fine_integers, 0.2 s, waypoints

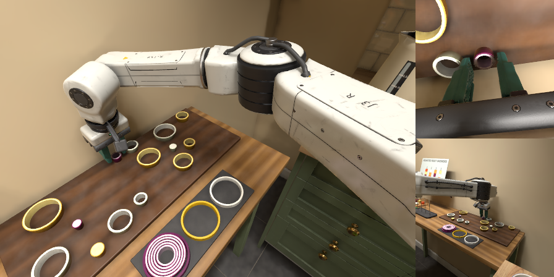R 971 105 38, 20 4 -98, -21 98 0, 35. Base. Camera 507 144 460, 56 -45 -69, -63 -78 0
97084,10537,3779,-3129,29173,314,3523,0,0,0

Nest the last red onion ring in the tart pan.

97073,10539,3778,-3128,29175,325,2523,19,-2,-1
